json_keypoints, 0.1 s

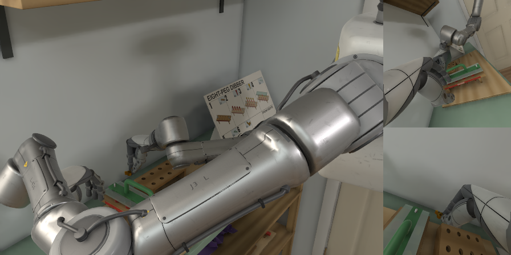R 689 -37 117, 25 6 -97, 92 -32 22, 0, tips 17 42 134, 18 56 136, 7 48 68, -11 47 60. L 612 226 180, -5 -34 -94, -10 94 -34, 32, tips 15 -26 134, 25 -74 135, 7 -74 136, -11 -75 131. Camera 44 777 759, 42 -79 -44, -88 -48 2
{"right": {"points": [658.4, -43.9, 233.2, 679.3, -34.0, 115.0, 697.7, -40.4, 119.5], "thumb": [17.1, 41.8, 134.3], "index": [17.8, 56.2, 135.8], "middle": [7.0, 48.4, 67.7], "ring": [-11.1, 46.6, 60.2]}, "left": {"points": [618.2, 267.0, 292.3, 609.9, 250.0, 170.9, 615.0, 201.4, 188.6], "thumb": [14.5, -26.2, 134.3], "index": [25.1, -74.3, 135.2], "middle": [6.5, -74.3, 135.5], "ring": [-11.4, -75.0, 131.2]}}

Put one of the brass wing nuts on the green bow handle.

{"right": {"points": [669.6, -1.4, 238.8, 691.1, 9.2, 120.8, 709.5, 2.9, 125.3], "thumb": [18.1, 53.5, 130.2], "index": [19.5, 45.9, 132.1], "middle": [7.0, 48.1, 67.7], "ring": [-11.1, 46.1, 60.2]}, "left": {"points": [618.1, 267.0, 292.3, 609.9, 249.7, 171.0, 614.9, 201.3, 188.6], "thumb": [14.9, -25.7, 134.3], "middle": [6.4, -73.7, 135.6], "ring": [-11.4, -74.8, 131.2]}}
